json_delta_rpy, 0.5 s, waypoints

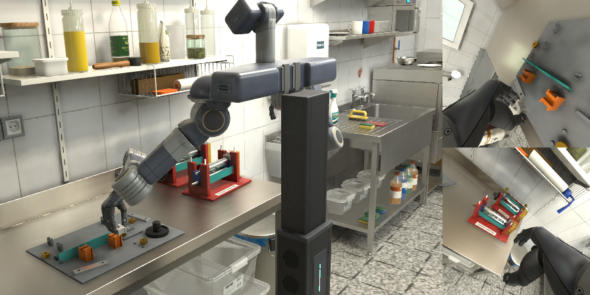R 281 -461 362, 0 0 -100, 100 1 0, 70, tips 15 4 124, 24 89 126, 6 89 125, -10 41 65, -22 39 59. L 409 335 106, -30 2 -95, -17 -98 4, 24, tips 17 -28 125, 21 -67 127, 3 -67 129, -12 -74 122, -28 -76 109. Base. Camera -834 1202 768, 64 -72 -26, -75 -66 -3

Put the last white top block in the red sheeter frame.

{"right": {"position": {"x": 0.2, "y": -0.5, "z": -0.8}, "rotation": {"roll": 0.2, "pitch": -0.1, "yaw": 0.1}, "grip": 0.74, "thumb": {"thumb_x": -0.1, "thumb_y": 0.1, "thumb_z": 0.0}, "ring": {"ring_x": 0.0, "ring_y": 0.0, "ring_z": -0.7}, "little": {"little_x": 0.3, "little_y": 0.0, "little_z": -0.4}}, "left": {"position": {"x": 27.8, "y": -108.3, "z": 50.0}, "rotation": {"roll": 0.1, "pitch": 0.6, "yaw": -33.3}, "grip": 0.10, "thumb": {"thumb_x": 1.0, "thumb_y": -22.7, "thumb_z": -6.9}, "index": {"index_x": -0.4, "index_y": 13.0, "index_z": -3.4}, "middle": {"middle_x": 0.6, "middle_y": 7.9, "middle_z": -2.4}, "ring": {"ring_x": 0.0, "ring_y": 0.1, "ring_z": 0.0}, "little": {"little_x": 0.6, "little_y": 0.3, "little_z": 0.2}}, "base": {"forward": 0.1, "left": -0.3, "turn_left": 0.0}}
